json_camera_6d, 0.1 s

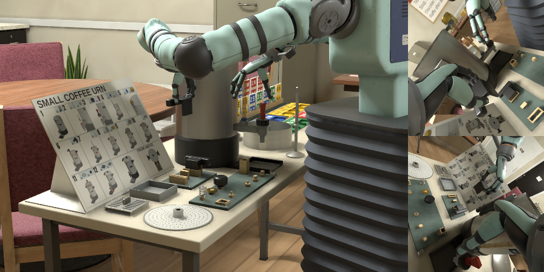R 135 -114 1783, 0 97 24, -100 0 2, 81, tips 13 -10 103, 18 89 104, 3 90 105. L -58 -102 1756, 0 97 23, -60 19 -78, 35, tips 13 -15 104, 20 -62 105, 5 -62 105. Base. Camera 548, 0 -97 -24
{"right": {"position": [0.135, -0.114, 1.783], "rotation": [-0.023, 0.240, -0.970, -1.000, -0.004, 0.023], "gripper": 0.081, "thumb": [0.013, -0.010, 0.103], "index": [0.018, 0.089, 0.104], "middle": [0.003, 0.090, 0.105]}, "left": {"position": [-0.058, -0.102, 1.756], "rotation": [0.801, 0.141, -0.582, -0.599, 0.188, -0.779], "gripper": 0.035, "thumb": [0.013, -0.015, 0.104], "index": [0.020, -0.062, 0.105], "middle": [0.005, -0.062, 0.105]}, "base": [0.000, 0.000, 0.000]}

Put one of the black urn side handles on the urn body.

{"right": {"position": [0.135, -0.114, 1.783], "rotation": [-0.023, 0.241, -0.970, -1.000, -0.004, 0.023], "gripper": 0.081, "thumb": [0.013, -0.010, 0.103], "index": [0.018, 0.089, 0.104], "middle": [0.003, 0.090, 0.105]}, "left": {"position": [-0.057, -0.128, 1.763], "rotation": [0.933, 0.087, -0.349, -0.360, 0.227, -0.905], "gripper": 0.020, "thumb": [0.014, -0.033, 0.101], "index": [0.019, -0.053, 0.103], "middle": [0.005, -0.054, 0.103]}, "base": [0.000, 0.000, 0.000]}
